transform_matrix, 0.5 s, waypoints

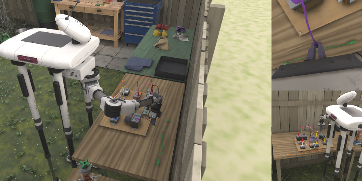R 699 49 896, -1 0 -100, 16 99 0, 11. Base. Camera 868 -1113 1984, -21 79 -57, 96 29 4
matrix: -0.988 0.156 -0.014 0.699 0.156 0.988 -0.002 0.049 0.013 -0.004 -1.000 0.896; gripper: 0.011
base: 0.000 0.000 0.000

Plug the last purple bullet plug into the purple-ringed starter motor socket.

matrix: -0.867 0.067 -0.494 0.644 0.058 0.998 0.035 0.052 0.495 0.002 -0.869 0.947; gripper: 0.000
base: -0.001 0.000 0.000
